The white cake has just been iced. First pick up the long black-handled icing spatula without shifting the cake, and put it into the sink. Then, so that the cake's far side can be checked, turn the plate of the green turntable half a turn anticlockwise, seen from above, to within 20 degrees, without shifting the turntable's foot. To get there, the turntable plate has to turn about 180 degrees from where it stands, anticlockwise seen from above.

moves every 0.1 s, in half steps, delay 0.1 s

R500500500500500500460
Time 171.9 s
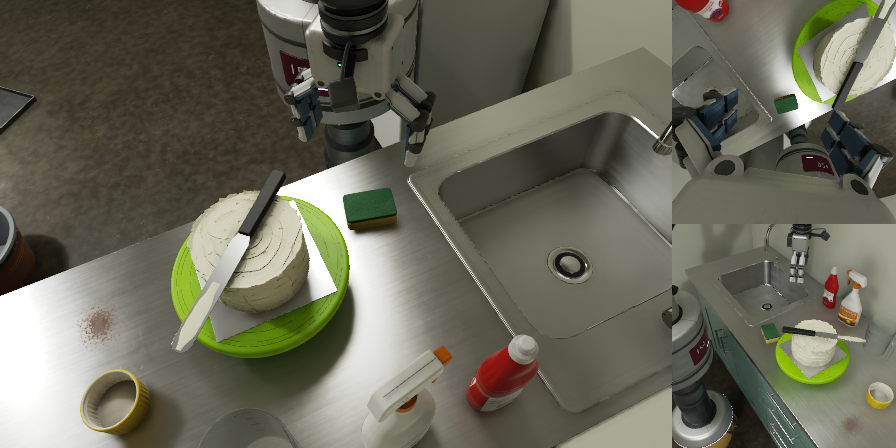C556 R498606351500600500407500537120e490518429

R487504508500498500460
R464512519500496500460
R436522534500494500460
R412532545500492500460
R399540553500492500460
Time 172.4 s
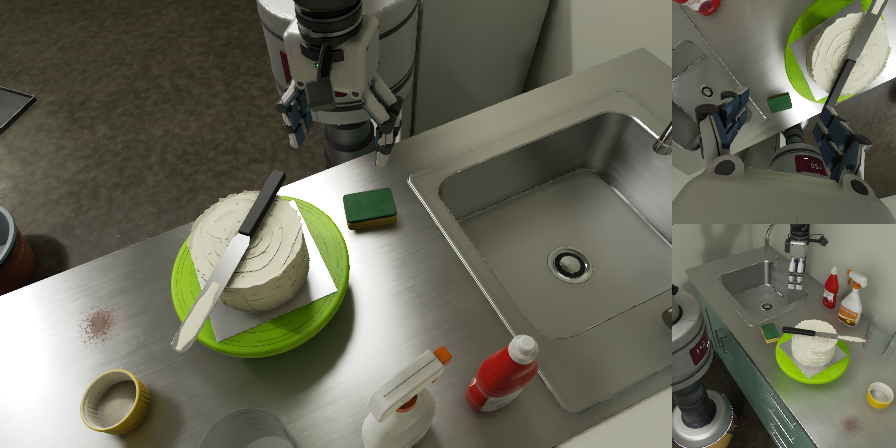C556 R488610356500600500406500533090e486515432

R397546555500492500460
R401554553500492500500
R408562550500492502500
R429564539500494502500
R457558524500496502500
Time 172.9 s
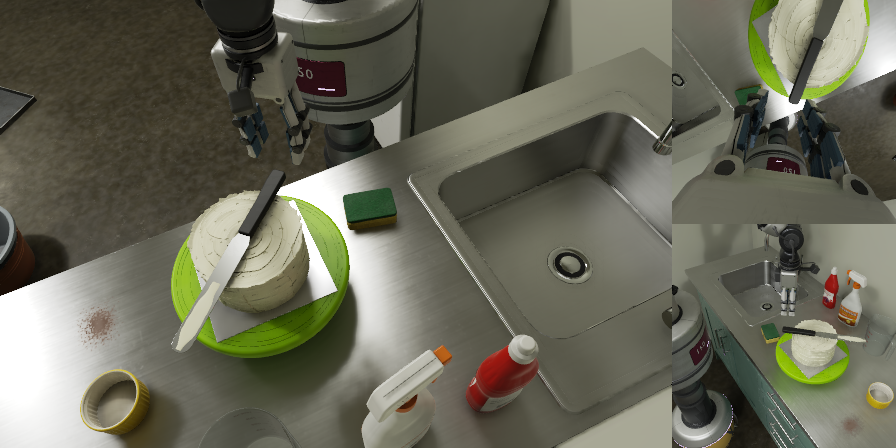C556 R465623368500600500404501527050e477513436

R479542511
hold
hold
hold
hold
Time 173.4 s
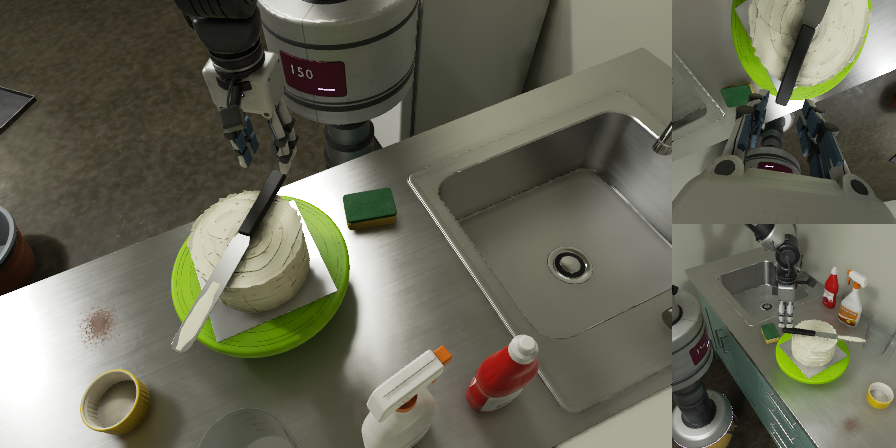C556 R463628370500600500404500527050e475514434

hold
R500504500
R500518500500506500500
R502536498500514500500
R502552498500516500500
R502558498500512500500
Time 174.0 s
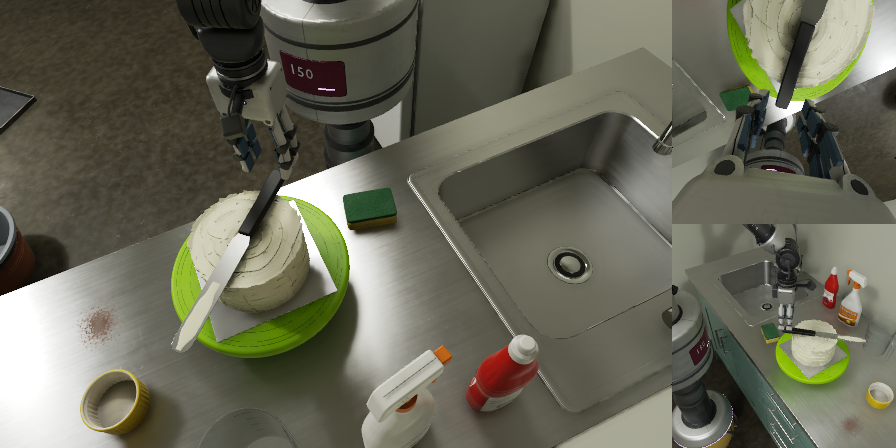C556 R463633369500600500405500532050e475516432

R500550500500506500500
R500538500
R500520500
hold
hold
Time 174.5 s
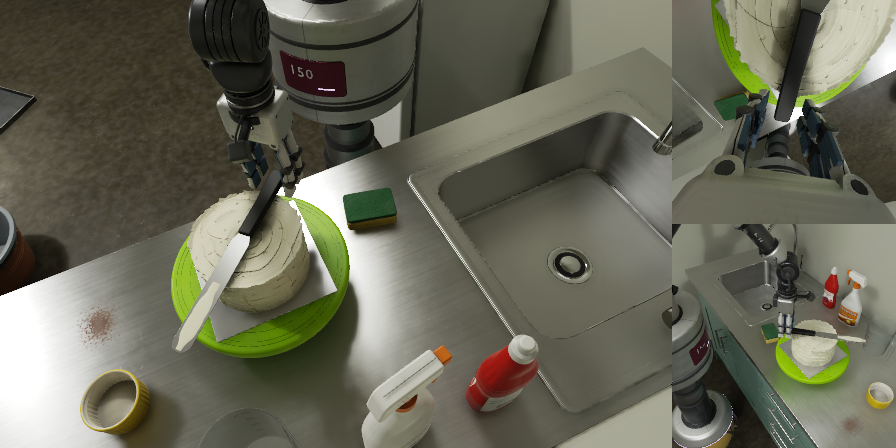C556 R463642369500600500407500535050e474520427

R500500500500500500460
R500500500500500500460
R500500500500500500460
R500500500500500500460
R500500500500500500463
hold
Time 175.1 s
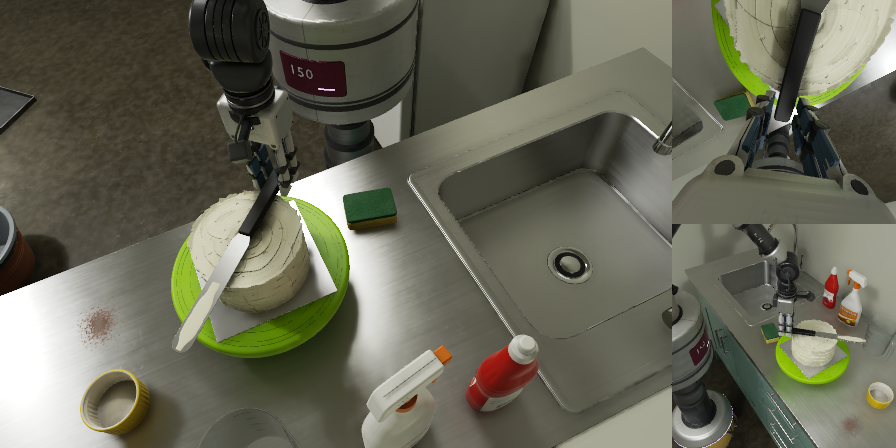C556 R463642369500600500406500535025e474520427

hold
hold
R500498500
R500488500
R500476500
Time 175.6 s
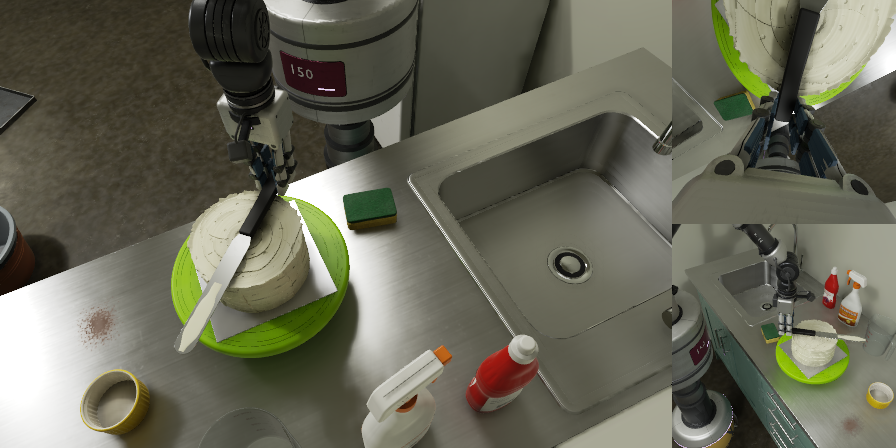C556 R463642369500600500407500535024e474520427

R500458500
R500444500
R500436498
R500440500
R500460500
